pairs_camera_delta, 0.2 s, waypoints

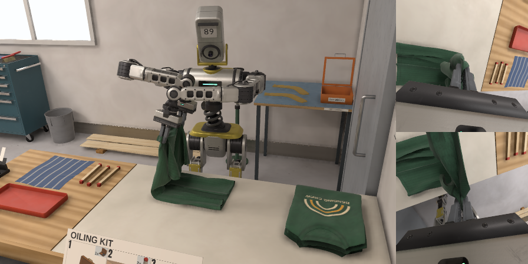R -80 -42 1670, -16 87 46, -91 -31 27, 6. L -152 34 1504, -26 94 22, -91 -31 27, 6. Base. Camera 1729, -4 -91 -40

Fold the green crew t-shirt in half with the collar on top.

R: position x=+23 y=+10 z=-6 rotation rx=+0.2 ry=+0.0 rz=+1.2 grip=-2 | L: position x=+23 y=+10 z=-7 rotation rx=+0.4 ry=+0.2 rz=+0.8 grip=-1 | base forward=+0 left=+0 turn_left=+0.0
